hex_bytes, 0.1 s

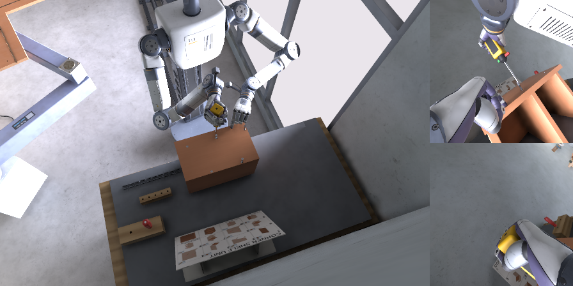R 41 969 552, 65 -8 -76, -76 -17 -63, 0, tips 24 50 101, 19 49 118, 6 30 85, -8 26 86, -23 38 100. L 83 1187 649, -30 61 -73, 15 79 60, 0, tips 21 -44 80, 17 -47 124, 6 -44 74, -10 -40 66, -22 -38 59. Base. Camera 1412, 0 90 43, 100 0 0

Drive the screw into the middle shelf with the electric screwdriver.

7FE80C7F9800800800FFF800800800800800800800800800800800800800800800800800800800800800FFF800800800800800800800800800800800800800800800800800800
